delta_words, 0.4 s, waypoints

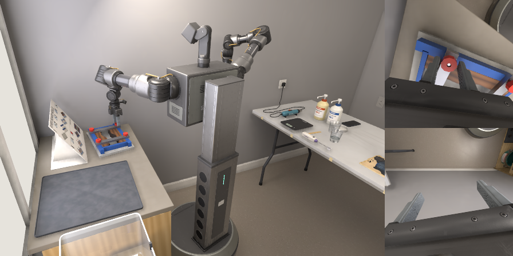R 269 532 1877, 0 100 0, -78 0 -62, 110. L -500 786 1591, 0 100 0, 67 0 -74, 37. Base. Camera 869, 2 45 89, 100 -4 0

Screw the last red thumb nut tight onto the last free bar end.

R right 0 L right 0 ccw 58 B500500500
